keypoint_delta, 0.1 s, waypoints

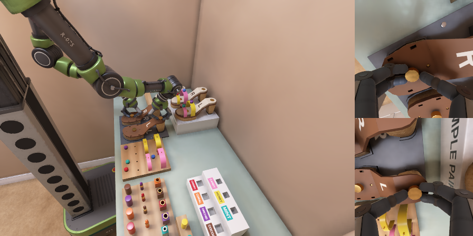R -68 645 748, 0 100 0, 97 0 24, 20, tips 0 -19 129, 12 18 131, -12 18 130. L -254 701 828, 0 100 0, 97 0 -24, 20, tips 0 19 129, 12 -19 131, -12 -18 131. Base. Camera 1539, 3 64 77, 100 -5 0

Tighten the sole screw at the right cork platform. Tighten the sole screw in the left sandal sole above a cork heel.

R500500501520501504483501495t500513492i500489494m500490495 L499501501483501504517501495t500496496i500503497m500503497 B500500500
